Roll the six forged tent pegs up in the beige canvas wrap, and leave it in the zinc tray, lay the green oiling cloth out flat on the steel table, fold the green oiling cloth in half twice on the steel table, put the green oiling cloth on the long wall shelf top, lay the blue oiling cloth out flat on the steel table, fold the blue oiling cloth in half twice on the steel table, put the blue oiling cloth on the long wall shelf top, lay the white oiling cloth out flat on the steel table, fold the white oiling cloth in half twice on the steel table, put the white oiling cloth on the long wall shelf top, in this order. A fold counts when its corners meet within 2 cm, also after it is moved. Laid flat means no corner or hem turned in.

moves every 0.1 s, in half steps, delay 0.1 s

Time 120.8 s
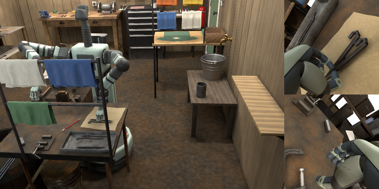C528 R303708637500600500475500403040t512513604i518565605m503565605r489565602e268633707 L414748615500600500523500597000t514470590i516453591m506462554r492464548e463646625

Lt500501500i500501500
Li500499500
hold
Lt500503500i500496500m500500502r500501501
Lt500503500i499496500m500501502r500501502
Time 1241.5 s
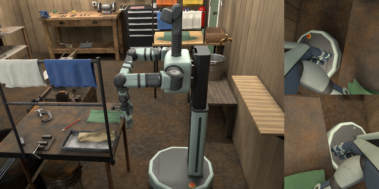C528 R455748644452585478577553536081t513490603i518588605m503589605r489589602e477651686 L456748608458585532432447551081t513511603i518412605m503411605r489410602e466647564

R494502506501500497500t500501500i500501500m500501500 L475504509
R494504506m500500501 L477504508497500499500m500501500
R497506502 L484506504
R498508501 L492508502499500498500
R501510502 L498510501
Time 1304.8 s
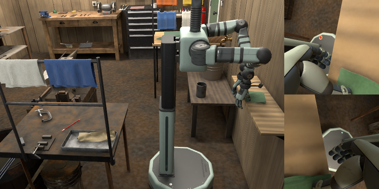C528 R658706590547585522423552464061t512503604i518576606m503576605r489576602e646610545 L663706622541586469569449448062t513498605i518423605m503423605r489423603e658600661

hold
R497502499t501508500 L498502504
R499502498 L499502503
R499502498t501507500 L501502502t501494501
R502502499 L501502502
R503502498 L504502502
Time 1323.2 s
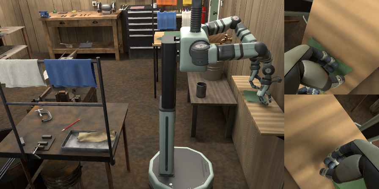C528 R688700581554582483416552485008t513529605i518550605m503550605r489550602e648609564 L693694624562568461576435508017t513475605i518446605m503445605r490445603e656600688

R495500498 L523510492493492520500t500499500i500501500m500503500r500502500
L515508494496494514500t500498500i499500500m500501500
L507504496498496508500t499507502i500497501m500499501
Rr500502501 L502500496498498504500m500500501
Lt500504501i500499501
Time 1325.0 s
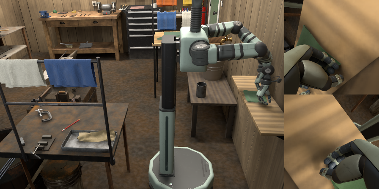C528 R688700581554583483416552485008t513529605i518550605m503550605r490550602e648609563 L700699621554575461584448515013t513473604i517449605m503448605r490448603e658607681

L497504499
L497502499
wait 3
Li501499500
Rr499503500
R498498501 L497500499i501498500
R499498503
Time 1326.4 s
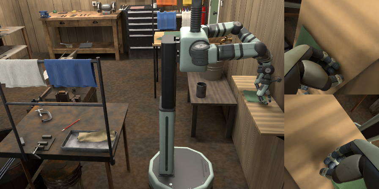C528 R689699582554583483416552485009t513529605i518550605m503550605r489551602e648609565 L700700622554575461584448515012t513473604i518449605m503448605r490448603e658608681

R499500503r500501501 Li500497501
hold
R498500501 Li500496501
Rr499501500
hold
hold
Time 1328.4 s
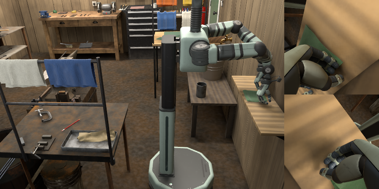C528 R689700583554583483416552485009t513529605i518550605m503550605r489550602e648609565 L699697622554575461584448515014t513473605i518447606m503448605r490448603e658606682

L486486503
L486488503
L488492502
hold
Rr501501500 L496496500
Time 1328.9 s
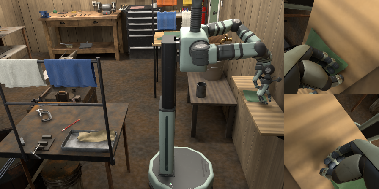C528 R689699583554583483416552485009t513529605i518550605m503550605r489550603e648609565 L696695623554575461584448515013t513473605i518448606m503448605r490448603e657604685

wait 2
Rr500501500
Rr499501500
L499500498
L501502497498500501500
L503504498497500502500
L509506500494500501500
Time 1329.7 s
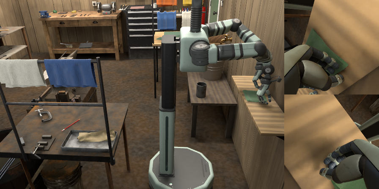C528 R689700582554583483416552485009t513529605i518550605m503550605r490550602e648609565 L696695623554575460584448516013t513473605i518448606m503448605r490448603e657604685

L509508500491502500500
L509508500491502500500
L506508499492500502500
L503508501492500502500
L500510500
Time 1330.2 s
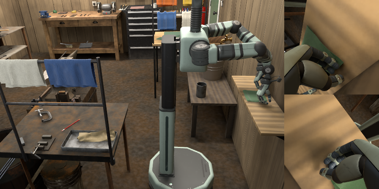C528 R689700583554583483416552485009t513529605i518550605m503550605r490550602e648609565 L699697623552572455585450518013t513473605i518448606m503448605r490448603e657608686

L499508498
L497508499500500500500
L497508499
hold
hold
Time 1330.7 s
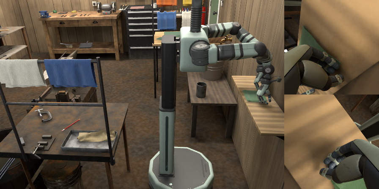C528 R689700582554583483416552485009t513529605i518550605m503550605r489550602e648609565 L700700623551572453585452519013t513473605i518449606m503448605r490448603e657610686

L497500499i500499500
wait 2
L496500498i500499500
L497500495
hold
Rr500500501 L497498495i500498500
L496498493i500497500
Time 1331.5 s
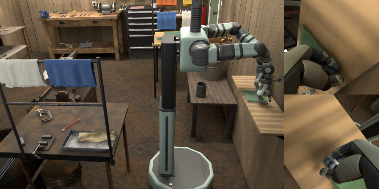C528 R689700583554583483416552485009t513529605i518550605m503550605r490550602e648609565 L699700622551572453585452519012t513474605i518450605m503448605r490448603e657610686

L496498493
L496498493
Rr500501500 Li500498501
hold
L496500498
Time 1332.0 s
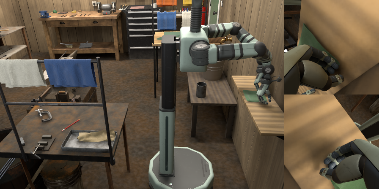C528 R689700583554583483416552485009t513529605i518550605m503550605r490550602e648609565 L699700621552572453585452519013t513474605i518448605m503448605r490448603e657610685

hold
Rr499501500
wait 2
L499498498
hold
Rr500502500 L497496499
L497494499i500499501
Rr501502501 L497490499
L496488500i500501500
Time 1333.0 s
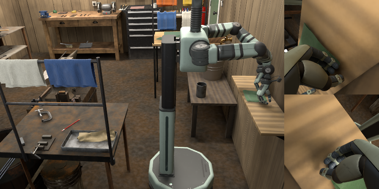C528 R689700583554583483416552485009t513529605i518550605m503550605r489550602e648609565 L699699621551572453585452519014t513474605i518447606m503448605r490448603e657610685

L494488501
L494488501
Rr500501500 L490488503
L487488505
L486488508
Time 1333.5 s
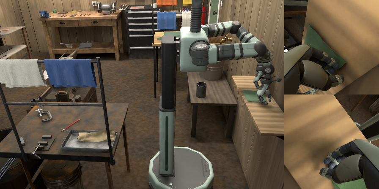C528 R689700583554583483416552485009t513529605i518550605m503550605r490551602e648609565 L697696621551572453585452519013t513474605i518448606m503448605r490448603e657608687

L485488506
Rr499501501 L489492504
L492494502
hold
hold
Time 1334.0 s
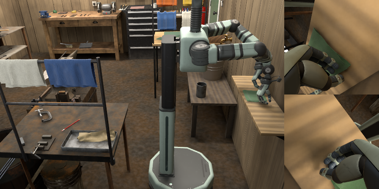C528 R689700582554583483416552485009t513529605i518550605m503550605r489550602e648609565 L695694623552572453585451520013t513474605i518448606m503448605r490448603e656606690

Rr500501500
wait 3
R496496498 L497498499
R496492498 L497496499
R498490497 L496494500
R498486497r500499500 L493492499
R497482495t500499500i500501500m500501500r500501500 L493492499t500501500i500499500m500498500r500499500
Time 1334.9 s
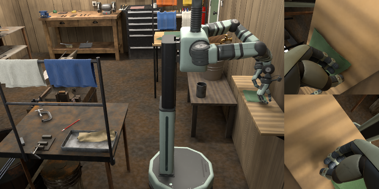C528 R689698582554583483416552484009t513529605i518550605m503550605r489551602e648608565 L695693623551572453585452519013t513474605i518448606m503448605r490448603e656605691

R493480495505494493500t500498500i500502500m500502500 L491490500504504491500r500498500
R487480493509486488500t500499500i500501500m500501500r500501500 L485488502510506481500
R479478491513484486500t500496500i500504500m500504500r500504500 L476484502511508475500t500503500i500497500m500497500r500497500
R473476492514482485500t500499500i500501500m500501500r500501500 L470480503512510473500t500501500i500499500m500499500r500499500
R468476493513482483500t500496500i500504500m500504500r500504500 L465478504514510472500t500504500i500496500m500496500r500496500
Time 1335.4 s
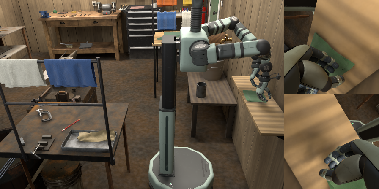C528 R686692581563577496424561480015t512526605i518553605m503553605r489554602e646601551 L691690624560566455577437511018t513476605i518446606m503445605r490445603e654600693

R465476495513482483500t500499500i500501500m500501500r500501500 L465478506514508472500t500501500i500499500m500499500r500499500
R466476496513482483500t500496500i500504500m500504500r500504500 L465480508512508473500t500504500i500496500m500496500r500496500
R468476495513480483500t500499500i500501500m500501500r500501500 L467480507512510473500t500501500i500499500m500499500r500500499
R470478496515482482500t500496500i500504500m500504500r500503500 L468482504511512475500t500504500i500496500m500497500r500497500
R472480500516484479500t500499500i500501500m500501500r500501500 L471482505510514476500t500501500i500499500m500499500r500499500
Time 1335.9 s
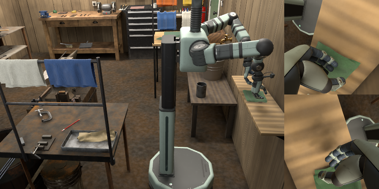C528 R678686581574565517439575477021t512523605i518557605m503556605r489557602e640597534 L683684626572554456559419497025t512479605i518442606m503442605r490442602e652593694

R473480501515484478500t500496500i500504500m500504500r500504500 L471482505507514475500t500504500i500496500m500497500r500496500
R473480501515484478500t500499500i500501500m500501500r500501500 L472482507507514475500t500501500i500500499m500499500r500499500
R475480505515484478500t500496500i500503500m500504500r500504500 L472482507508514477500t500504500i500497500m500497500r500496500
R478480506515484478500t500499500i500501500m500501500r500501500 L473482506506514478500t500501500i500499500m500499500r500499500
R480482505511486480500t500496500i500504500m500503500r500503500 L478486506504512479500t500504500i500496500m500496500r500496500
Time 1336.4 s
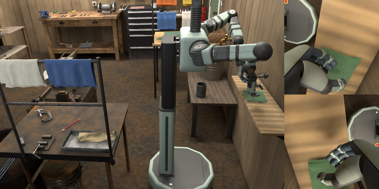C528 R673680582581547535457588480029t512519605i518560605m503560605r489561602e634597523 L676680627576542450540410486031t512483605i518439605m503439605r489438602e651590694

R481486504511488482500t500499500i500501500m500501500r500500499 L482488505504512482500t500501500i500499500m500499500r500499500
R486490503508492486500t500496500i500503500m500503500r500503500 L486490503505508488500t500504500i500496500m500497500r500497500
R492494502505496493500t501495500i500504500m500504500r500504500 L490494503503504494500
L496496500i500498500m500498500
L498498501499500498500
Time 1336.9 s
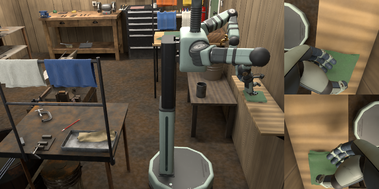C528 R669677583583534544470594484039t513514605i518565605m503565605r489565602e628600514 L673677628576534445528406480040t512487605i518435605m503435605r489434602e651589694

hold
hold
B499501499
B495506496
B488517491
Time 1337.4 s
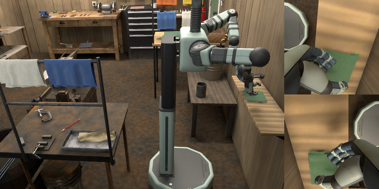C528 R669677583583535544469594484040t513513605i518566605m503566605r489566602e628600514 L673677628576534445528406480040t512487605i518435605m503435605r489434602e651589694

B479530485
B472540481
B467546478
L495498507 B465549476
B466548476
